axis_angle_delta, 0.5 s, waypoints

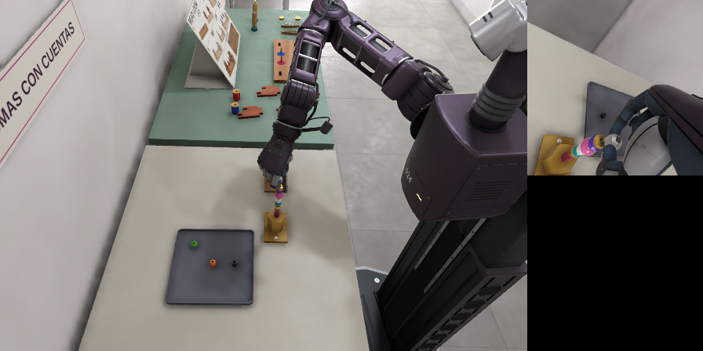R 398 -87 185, -2 -3 -100, 57 82 -4, 5, tips 15 24 91, 17 47 92, 6 38 53, -9 35 47, -18 35 43. Base. Camera 501 466 832, -8 -66 -74, -100 9 3

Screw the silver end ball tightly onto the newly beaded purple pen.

position: -0.2 0.6 -0.5; gripper: 0.0; thumb: 0.0 0.2 -0.2; index: 0.1 -0.8 -0.5; middle: 0.0 0.0 0.1; ring: 0.0 -0.1 0.1; little: 0.1 -0.1 0.1
base: 0.0 0.0 0.0
